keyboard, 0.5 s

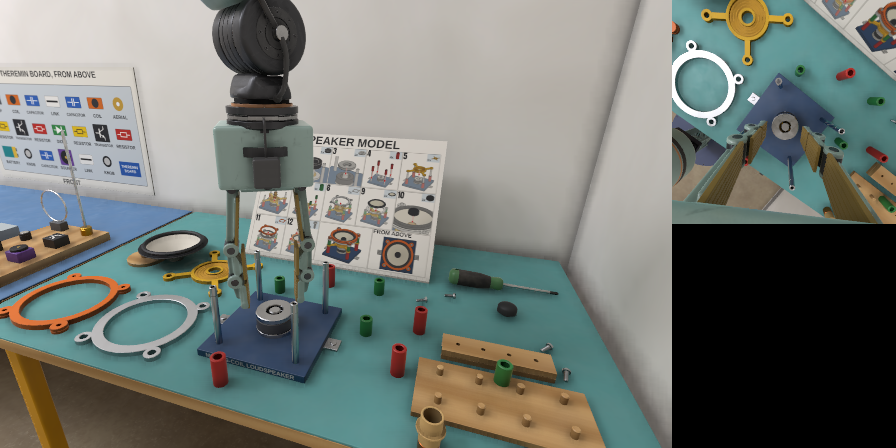R -92 288 482, 0 100 0, 98 0 21, 68. Camera 375, 1 36 93, 100 -2 0

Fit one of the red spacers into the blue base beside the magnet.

> a45 r28 s81 e12 x32
